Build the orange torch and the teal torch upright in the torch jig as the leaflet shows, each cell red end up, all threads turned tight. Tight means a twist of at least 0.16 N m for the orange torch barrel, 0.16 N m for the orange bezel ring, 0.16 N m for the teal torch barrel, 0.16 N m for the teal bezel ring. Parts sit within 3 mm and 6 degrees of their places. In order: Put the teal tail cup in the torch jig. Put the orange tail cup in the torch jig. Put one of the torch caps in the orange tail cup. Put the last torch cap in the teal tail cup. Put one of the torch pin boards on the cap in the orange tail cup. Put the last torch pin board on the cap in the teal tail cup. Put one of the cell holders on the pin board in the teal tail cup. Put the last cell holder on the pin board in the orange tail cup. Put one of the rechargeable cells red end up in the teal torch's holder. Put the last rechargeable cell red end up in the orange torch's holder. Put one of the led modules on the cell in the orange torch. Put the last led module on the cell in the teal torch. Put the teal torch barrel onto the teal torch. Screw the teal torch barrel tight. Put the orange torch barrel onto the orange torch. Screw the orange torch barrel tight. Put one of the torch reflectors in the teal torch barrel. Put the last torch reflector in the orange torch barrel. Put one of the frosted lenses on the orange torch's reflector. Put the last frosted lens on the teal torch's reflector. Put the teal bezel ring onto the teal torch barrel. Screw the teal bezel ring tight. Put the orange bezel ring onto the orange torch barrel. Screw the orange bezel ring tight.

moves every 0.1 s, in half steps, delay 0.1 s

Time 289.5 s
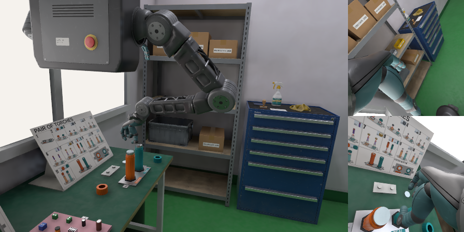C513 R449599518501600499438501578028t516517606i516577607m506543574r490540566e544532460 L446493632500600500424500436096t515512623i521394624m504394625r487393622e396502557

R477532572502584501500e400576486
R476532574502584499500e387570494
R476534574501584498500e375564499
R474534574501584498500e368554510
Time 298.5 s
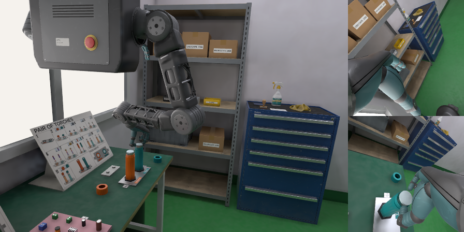C513 R462605526500600499570501571027t516517607i516576608m506543569r490541562e516548453 L446493632500600500424500436096t515512623i521394624m504394625r487393622e396502557

Rm500500504r500499503
Rr500500502
Rm500500502
Rr500500501
R500488500
R501468498
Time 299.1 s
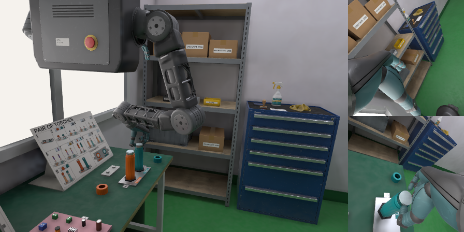C513 R462605526500600499570501571027t516518607i516576608m506543574r490540566e517548453 L446493632500600500424500436096t515512623i521394624m504394625r487393622e396502557

R501456498
R500456500
R499468502
R499484502
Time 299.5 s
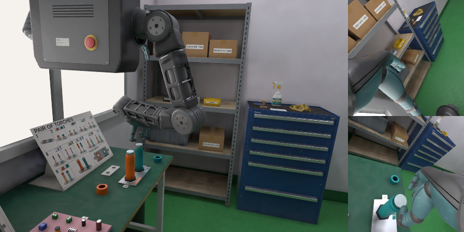C513 R462597526499600499570501571027t516518607i516576608m506543574r490540566e517548453 L446493632500600500424500436096t515512623i521394624m504394625r487393622e396502557

R500496500
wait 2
Rt500500501i500501502
Rt501496508i500507510m500501511
Rt503486515i502518516m499512532
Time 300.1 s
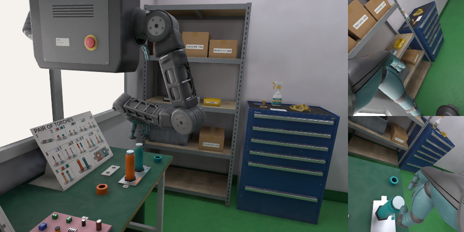C513 R461596526500600499570501571027t516518607i516577609m506543575r490540566e517548453 L446493632500600500424500436096t515512623i521394624m504394625r487393622e396502557

Rt499476515i504525513m499542547
Rt499475508i506520506m500554538
Rt498485502i506510501m501549518
Rt499493499i504503500m501527502
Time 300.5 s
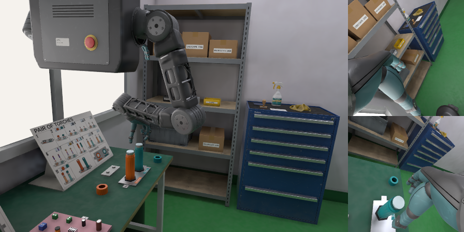C513 R461596526500600499570501571090t516492624i521604625m505588625r490540566e517548453 L446493632500600500424500436096t515512623i521394624m504394625r487393622e396502557

Rm501512499
hold
R504488507502498501500t500512501i500488501m500488500
R513468518t500511501i500486501m500488500
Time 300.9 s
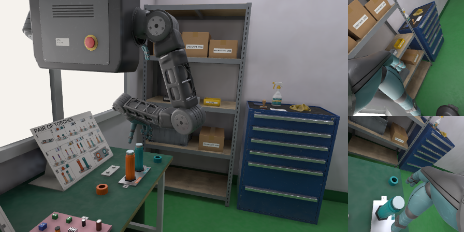C513 R462595527499600499570501572096t515491624i524602625m506604625r490540566e517548453 L446493632500600500424500436096t515512623i521394624m504394625r487393622e396502557

R526472539500494500500t500514501i500487500m500488500
R539500561500490500500t499512500i500490500m500488500e526490533
R549528577501490498500t500504500i500499500m500497500e529486537
R552538580500490500500t500508500i500497500m500496499r500500497e527486535
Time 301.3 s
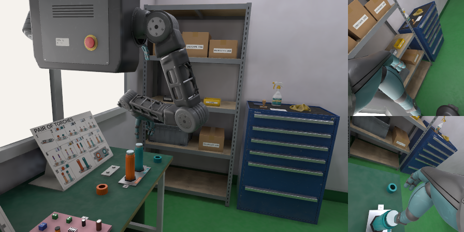C513 R468593536500600500566500575067t515506625i524587626m506588626r490540566e520547457 L446493632500600500424500435096t515512623i521394624m504394625r487393622e396502557

R551540577500488500500t500501500i500500499m500499500r499500500e522488531
R549542577502488501500t500505500i500497500m500496500r500500499e518490532
R546544572502490501500t500501500i500498500r500500502e512490531
R540550562502492501500t500504500i500497501r500500501e506492529
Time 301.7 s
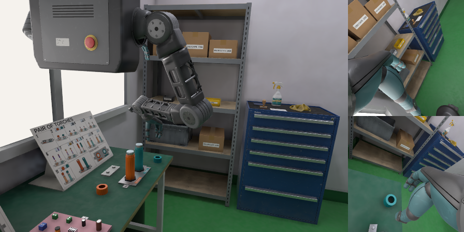C513 R479603554500600500559500580061t515510625i524586625m506586625r490540565e525544466 L446493632500600500424500436096t515512623i521394624m504394625r487393622e396502557

R529556544502494501500t500499500i500499500r500500501
R517562526
R505562510500498500500
R501558502
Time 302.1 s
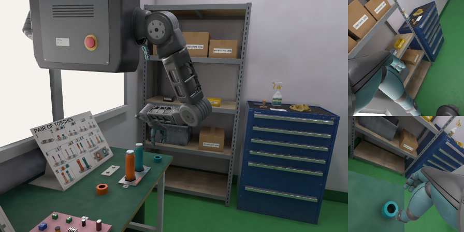C513 R483615560500600500557500582060t515509625i524585625m506585625r490540566e523544469 L446493632500600500424500436096t515512623i521394624m504394625r487393622e396502557

R500542500
R500520500
R500504500
hold
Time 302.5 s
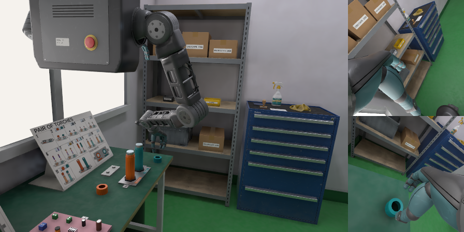C513 R483621560500600500557500582061t515509625i524585625m506585625r490540566e521545469 L446493632500600500424500436096t515512623i521394624m504394625r487393622e396502557

hold
R500522500
R501544498
R501550498
R498544499e489502509
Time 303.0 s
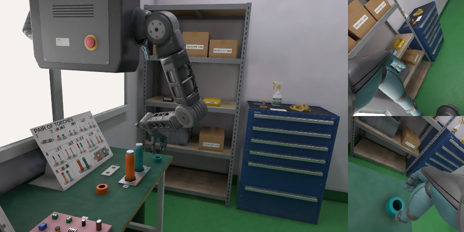C513 R483625560500600500557500582061t515509625i524585625m506585625r490540566e520546470 L446493632500600500424500436096t515512623i521394624m504394625r487393622e396502557

R500538500
R499534502
R500520500
hold
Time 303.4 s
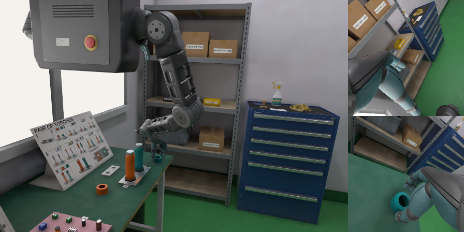C513 R483634560500600500557500582061t515509625i524585625m506585625r490540566e517547472 L446493632500600500424500436096t515512623i521394624m504394625r487393622e396502557

hold
R500500500
Rt500504500i500495500m500495500
hold
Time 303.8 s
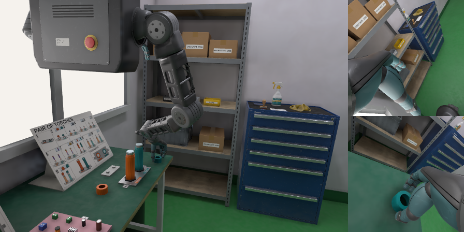C513 R483634560500600500557500582059t515510625i524584625m506584625r490540566e517547472 L446493632500600500424500436096t515512623i521394624m504394625r487393622e396502557

Rt500504500i500495500m500495500
Rt500504500i500495500m500495500
Rt500504500i500495500m500495500
Rt500504500i500495500m500495500
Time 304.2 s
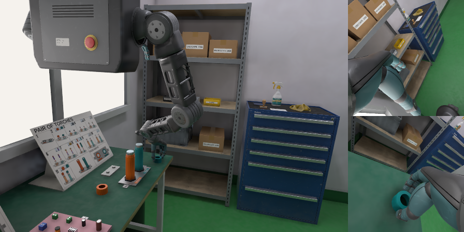C513 R483634560500600500557500582047t515515625i524577625m506577625r490540566e517547472 L446493632500600500424500436096t515512623i521394624m504394625r487393622e396502557

Rt500504500i500495500m500495500
Rt500499500i500495500m500495500
Rt500506499i500498500m500497499
Rt501521496i499492498m500492497r500500498
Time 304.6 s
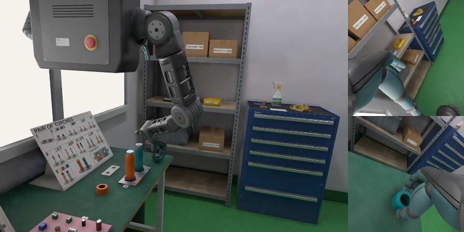C513 R483634560500600500557500582043t515515625i524573626m506573626r490540566e517547472 L446493632500600500424500436096t515512623i521394624m504394625r487393622e396502557

Rt503535490i498487496m500487495r500500497
Rt503536489i498484496m500484495
Rt503536489i498482496m500482494r500500497
Rr500500497
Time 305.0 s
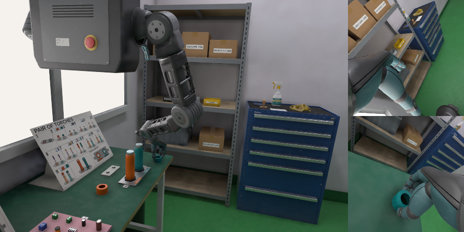C513 R483634560500600500557500582040t515519624i524573625m506574625r490540563e517547472 L446493632500600500424500436096t515512623i521394624m504394625r487393622e396502557

Ri498481495
R499500502r500501497
hold
hold
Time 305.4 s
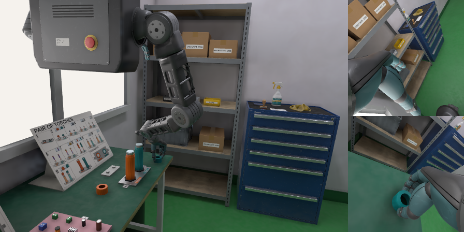C513 R483634560500600500557500582039t515518624i524572625m506573625r490541559e516547472 L446493632500600500424500436096t515512623i521394624m504394625r487393622e396502557

Rt504536488r500501498
hold
R500492500
R500464500r500501498
R501434498
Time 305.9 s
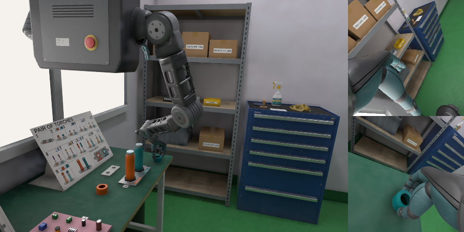C513 R483632560500600500557500582039t515518624i524573625m506573625r490542557e518546471 L446493632500600500424500436096t515512623i521394624m504394625r487393622e396502557

R502408499500498500500
R499398498500492500500e547482489
R494402492500462500500e570466489
R488418484500430500500e591450487
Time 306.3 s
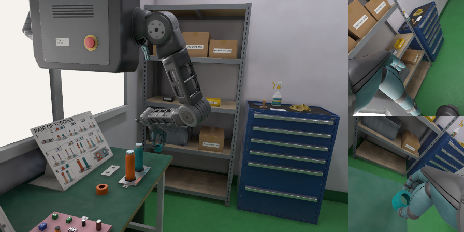C513 R483614560500600501553500585039t515519624i525572625m506573625r490543555e524544469 L446493632500600500424500436096t515512623i521394624m504394625r487393622e396502557

R486442475500408500500e596438490
R483464472500400500500e591430501
R483478474500398500500
R484486475499398502500
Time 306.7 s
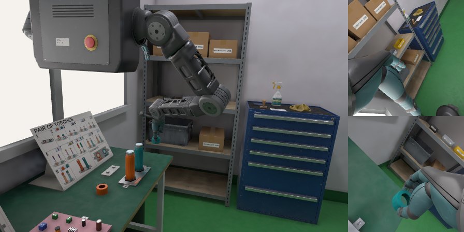C513 R480603555500600501491499600039t515519624i525572625m506573625r490543555e542533467 L446493632500600500424500436096t515512623i521394624m504394625r487393622e396502557

R484488477499404502500t505535489
R486490477499410502500
R487492480498416501500
R490492485500424500500
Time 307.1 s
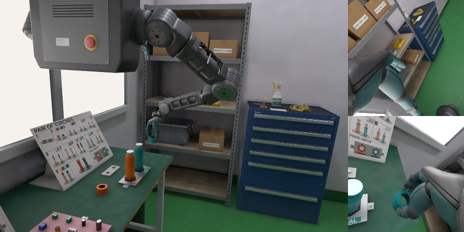C513 R476601549500600500426500567039t517518624i525572625m506573625r490543555e555514478 L446493632500600500424500435096t515512623i521394624m504394625r487393622e396502557

R491490487500428500500
R488492484499428502500e498458558
R488492484498426501500
R489492482498422499500
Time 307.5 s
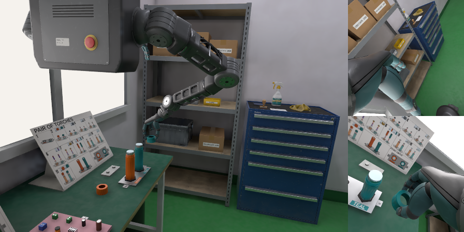C513 R474599545500600500402500522039t517518624i525572625m506573625r490543555e555506490 L446493632500600500424500436096t515512623i521394624m504394625r487393622e396502557

R485490479500412500500
R484488477500404500500
R482488476500398500500e455504562
R482488476498398499500e449498567
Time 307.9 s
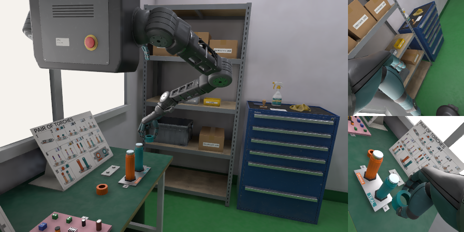C513 R471597540500600500410500457039t517518624i525572625m506573625r490543555e548508499 L446493632500600500424500436096t515512623i521394624m504394625r487393622e396502557

R482488476499398498500t502536488e443496569
R483490474499398498500e439494566
R482490476501396498500e436492563
R482490476501396498500e435490558
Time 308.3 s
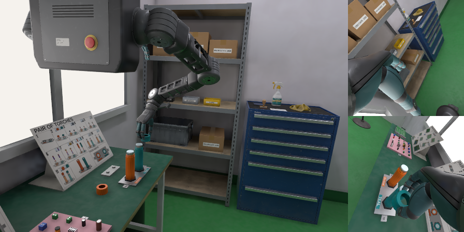C513 R468594535499600500453499412039t517518624i525572625m506573625r490543555e540507509 L446493632500600500424500436096t515512623i521394624m504394625r487393622e396502557

R483488474501398498500e437488553
R483488474501398498500e438484549
R484488475501398498500
R484492477501400498500
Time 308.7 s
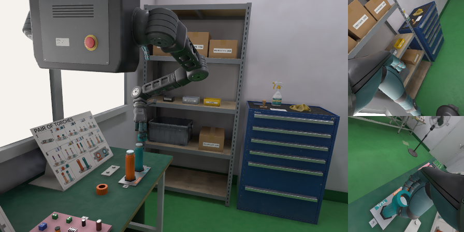C513 R464591529499600500533500406039t517518624i525572625m506573625r490543555e524504521 L446493632500600500424500436096t515512623i521394624m504394625r487393622e396502557

R487506480501418498500
R490518485501440498500
R494516492501468498500
hold
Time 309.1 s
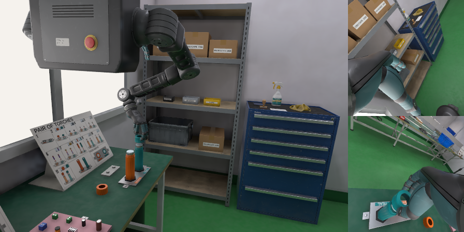C513 R461593526500600500571500430039t517518624i525572625m506573625r490543555e516503525 L446493632500600500424500436096t515512623i521394624m504394625r487393622e396502557

hold
hold
R500506500
R499512502499500498500
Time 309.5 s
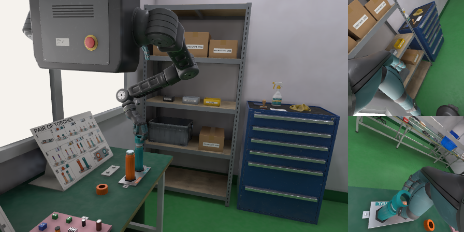C513 R461594526500600500571500430039t517518624i525572625m506573625r490543555e516504525 L446493632500600500424500436096t515512623i521394624m504394625r487393622e396502557

R498518501
R498518499
R501518498
R500516500
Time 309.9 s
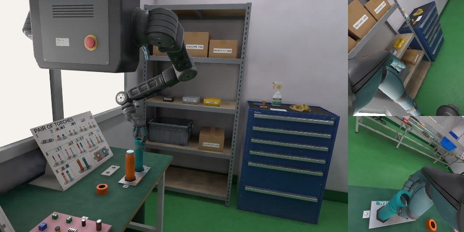C513 R461597526502600499571498430039t517518624i525572625m506573625r490543555e514505525 L446493632500600500424500436096t515512623i521394624m504394625r487393622e396502557

R499512502t501536488m500483494
hold
hold
hold
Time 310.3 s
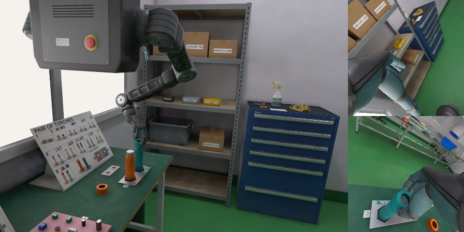C513 R461599526502600499571498430039t515518624i525572625m507573625r490543555e513506525 L446493632500600500424500436096t515512623i521394624m504394625r487393622e396502557

hold
R500504500
R500508500e493500502
R498512499t504536489m499483494e491500504
R498510499
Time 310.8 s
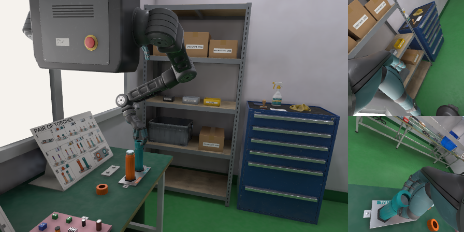C513 R461600526502600499571498430039t515519624i525572625m507573625r490543555e513506525 L446493632500600500424500436096t515512623i521394624m504394625r487393622e396502557

hold
R502502499
R500502500
hold
R500502500500502500500
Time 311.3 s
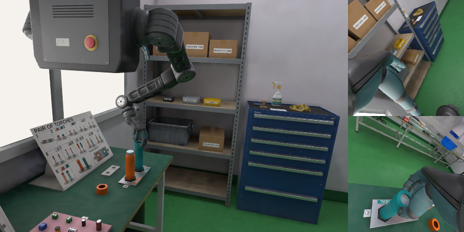C513 R461601526502600499571498430039t515518624i525572625m506573625r490543555e512507525 L446493632500600500424500436096t515512623i521394624m504394625r487393622e396502557

R501502498500518500500
R501502498501542502500
R501502498501574502500
R498502499501598502500
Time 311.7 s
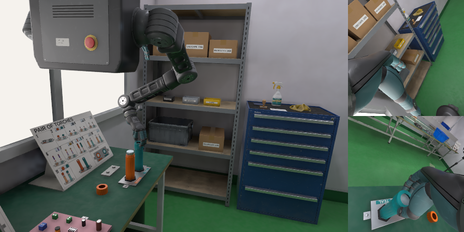C513 R461601526501600500557499418039t515518624i525572625m506573625r490543555e515508524 L446493632500600500424500436096t515512623i521394624m504394625r487393622e396502557

R498502499499610502500e564518458
R498502499500614500500
R498502501500614500500
R498502501501614502500t505536488e577508435
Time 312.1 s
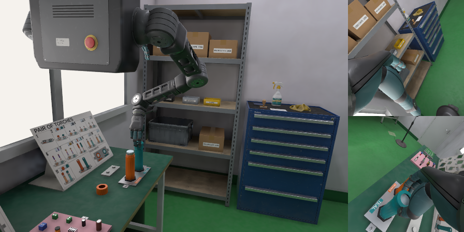C513 R461601526501600499474500404039t515518624i525572625m506573625r490543555e531512513 L446493632500600500424500436096t515512623i521394624m504394625r487393622e396502557

R499502502501614502500
R499502502502614501500
R499502502500614500500e568500422
R499502502501612502500
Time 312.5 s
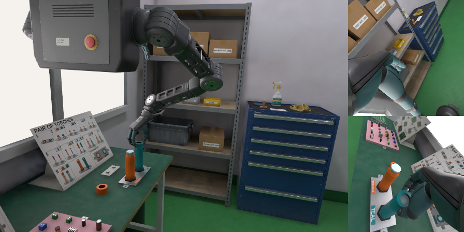C513 R460601526501600499413501452039t516518624i525572625m506573625r490543555e545513498 L446493632500600500424500436096t515512623i521394624m504394625r487393622e396502557

R499502502501602502500e548506420
R500502500501592502500e533522414
R499502502501586502500
R500502500501584502500
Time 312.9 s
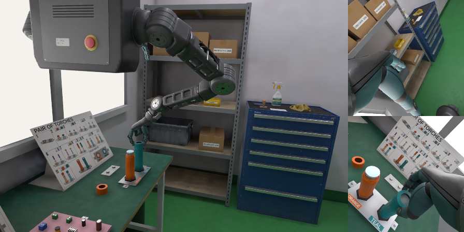C513 R460601527500600499400500509039t516518624i525572625m506573625r490543555e552514486 L446493632500600500424500436096t515512623i521394624m504394625r487393622e396502557

R500502500500582500500
R500502500500584500500
R499504502502592501500
R502504501502600501500
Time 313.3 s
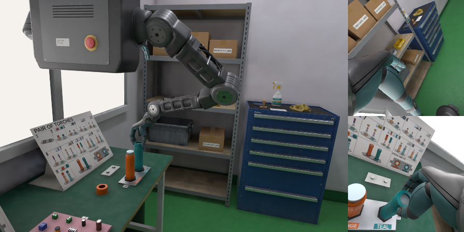C513 R460601527500600499428500569039t516518624i525572625m506573625r490543555e550525464 L446493632500600500424500436096t515512623i521394624m504394625r487393622e396502557

R502502501502608501500
R502502501502612499500
R502504501501614498500
R502504501501614498500e376566445
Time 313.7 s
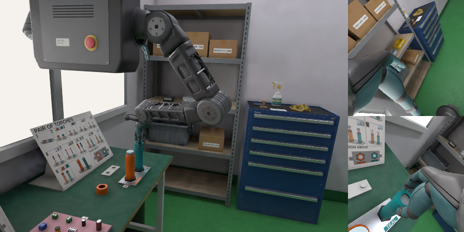C513 R461601527499600500486500599039t516518624i525572625m506573625r490543555e539536449 L446493632500600500424500436096t515512623i521394624m504394625r487393622e396502557

R504502501501616498500
R502502499501616498500
R501504498501616498500e356540494
R501504498501600498500
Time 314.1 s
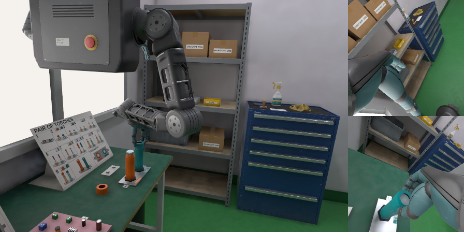C513 R461601527499600500562501578039t516518624i525572625m506573625r490543555e512548440 L446493632500600500424500436096t515512623i521394624m504394625r487393622e396502557

R501502498501560498500
Rt503536489i496481495m500484495
hold
R500502500500502500500
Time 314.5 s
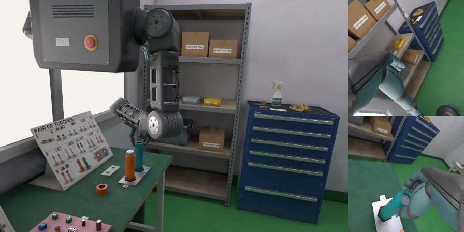C513 R461601527500600501586500551039t516518624i523573625m506573625r490543555e496552441 L446493632500600500424500436096t515512623i521394624m504394625r487393622e396502557

hold
hold
Rt501524494i499487497m501489497
R502502501498498499500t500506499i500497499m500497499
Rt500499500i500502500m500501500
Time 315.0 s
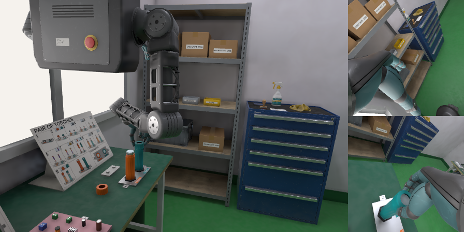C513 R461601527500600501586500551040t516518624i523573625m506573625r490543555e496552441 L446493632500600500424500436096t515512623i521394624m504394625r487393622e396502557

R500502500500498500500t500497500i499504500m500504500
Rt500494499i499507500m500507500r500500501
R500502500500492500500t499491499i500511500m500512500r500499505
R499500504500458500500t499494500i501507500m500507500r500499506
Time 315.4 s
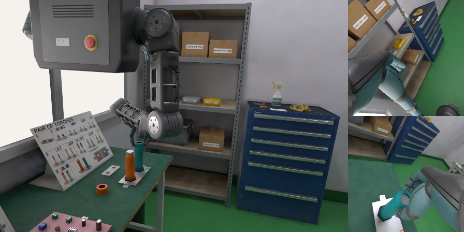C513 R461602527500600500585500552048t516514624i523577625m506577625r490543556e496552441 L446493632500600500424500436096t515512623i521394624m504394625r487393622e396502557

R499500504500420500500t499498500r500499505e601482498
R502500501500400500500r500499505
R500500500500394500500t500502500r500499504
R496498501500392500500r500499504e632450526
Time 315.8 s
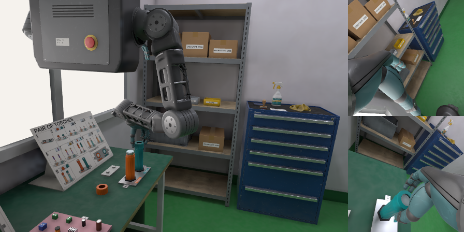C513 R461602527500600500545500589060t515509624i524584625m506584625r490541563e519547441 L446493632500600500424500436096t515512623i521394624m504394625r487393622e396502557

R498498499499392502500
R500498500499392502500
R498500499499392502500
R498498499499394502500e590426586
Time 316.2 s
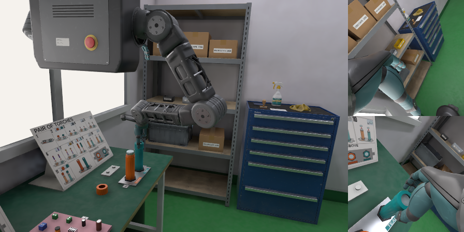C513 R460602527501600500471500596059t515510624i524584625m506584625r490540566e541534452 L446493632500600500424500436096t515512623i521394624m504394625r487393622e396502557

R500498500499396502500
R502498501499402502500
R502498501499410502500
R502498501499414502500
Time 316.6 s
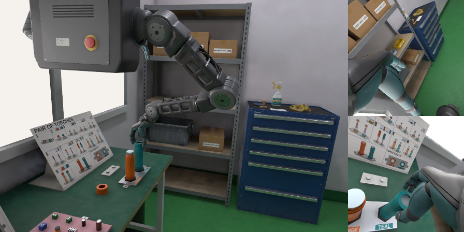C513 R460602526500600500415500553059t515510624i524584625m506584625r490540566e553520472 L446493632500600500424500436096t515512623i521394624m504394625r487393622e396502557

R502500501498416501500
R499500502498416499500
R500500500498410499500
R501498498498402499500
